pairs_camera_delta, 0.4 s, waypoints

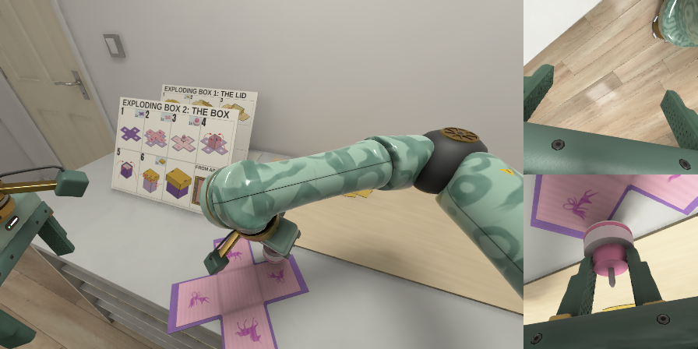R 28 137 408, 26 54 80, -81 -33 48, 32. L -288 145 265, 0 83 56, 35 52 -78, 110. Base. Camera 418, 0 -83 -56

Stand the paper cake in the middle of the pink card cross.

R: position x=-70 y=+37 z=-36 rotation rx=+0.1 ry=-4.4 rz=-3.5 grip=-4 | L: position x=+0 y=+0 z=+0 rotation rx=+0.1 ry=+0.0 rz=+0.0 | base forward=+0 left=+0 turn_left=+0.0
